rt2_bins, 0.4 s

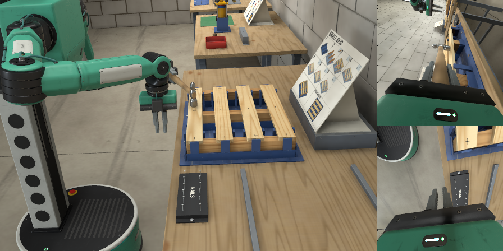R 500 -401 180, 0 0 -100, 100 1 0, 14. L 508 183 137, 40 -92 1, 0 -1 -100, 32. Base. Camera 647 -1528 749, -5 89 -45, 100 2 -6

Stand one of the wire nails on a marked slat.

0 128 128 128 128 128 128 224 128 128 148 127 127 127 255 128 128 128
